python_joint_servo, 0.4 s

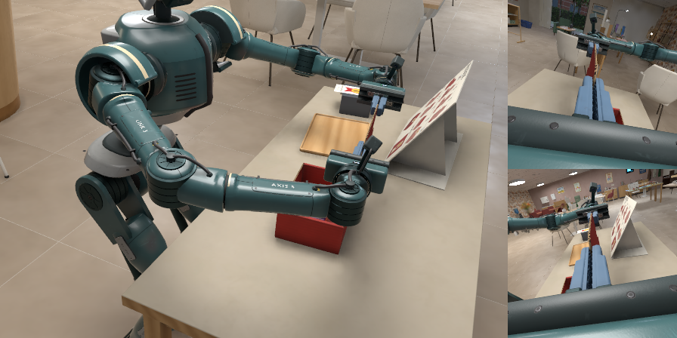R joints 78 36 -78 58 -10 75 90, 574 -99 279, -10 99 1, 99 10 -1, 3. L joints 65 46 -59 80 -25 56 102, 555 109 279, 11 -99 0, -99 -11 2, 3. Torso joints 335. Base. Camera 709 -992 746, -33 79 -52, 90 42 7
right.servo_j([1.370, 0.624, -1.354, 1.006, -0.178, 1.309, 1.574])
right.gripper.move(0.003)
left.servo_j([1.130, 0.801, -1.033, 1.398, -0.437, 0.980, 1.772])
left.gripper.move(0.003)
torso.move(0.335)
base.move(0.000, 0.000, 0.000)

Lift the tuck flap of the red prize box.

right.servo_j([1.369, 0.627, -1.353, 1.016, -0.184, 1.303, 1.560])
right.gripper.move(0.000)
left.servo_j([1.124, 0.799, -1.030, 1.397, -0.440, 0.983, 1.756])
left.gripper.move(0.000)
